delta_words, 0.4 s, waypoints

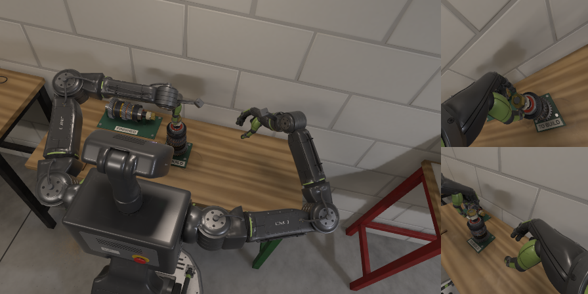R 178 834 708, -51 86 -6, -16 -2 99, 46, tips 15 17 124, 24 77 125, 6 77 126, -10 41 66, -21 39 60. L -67 876 785, 0 100 -1, -5 -1 -100, 29, tips 15 -16 125, 15 -77 126, 6 -44 74, -10 -40 66, -21 -39 59. Base. Camera 1895, 9 80 59, 99 -12 0

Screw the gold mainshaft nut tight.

R right 0 tipaway 0 open 1t500501500i500500500m500500500r500500499l500500499 L right 0 tipaway 0 close 10t500493500i500507500m500500500r500500500l500500499 B500500500
